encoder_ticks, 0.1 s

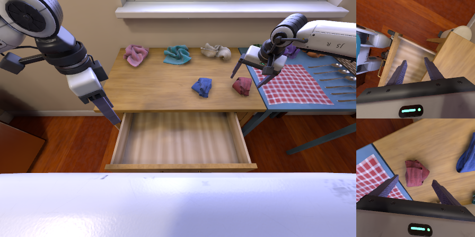R joints 99 47 -109 84 -99 66 -112, 609 -326 868, 33 -9 -94, 45 89 8, 118. L joints 88 54 -75 122 98 -102 13, 366 214 945, -3 -1 -100, 83 56 -3, 61. Torso joints 318. Base. Head 0 58. Camera 139 0 1272, 53 0 -85, 0 -100 0
3172,2588,807,3007,919,2798,776,118,3047,2664,1193,3437,3161,886,2190,61,318,0,0,2048,2048,2708

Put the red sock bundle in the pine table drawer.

3162,2580,793,2993,918,2776,774,124,3048,2664,1193,3436,3162,885,2190,61,318,0,0,2048,2047,2708
